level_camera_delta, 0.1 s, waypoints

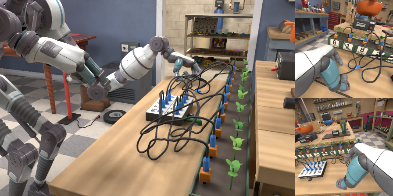R -148 213 662, 39 76 52, 81 -1 -59, 50, tips 21 9 154, 21 106 155, 9 55 93. L 198 381 1175, 10 77 -63, -99 0 -16, 22, tips 24 -28 133, 25 -87 135, 9 -54 93. Base. Camera 409, 0 37 93, 100 0 0

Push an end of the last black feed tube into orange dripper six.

R500501500500500500501t501500500m500500499 L500506500500501499497t500497501i500501500m500500499 B500500500
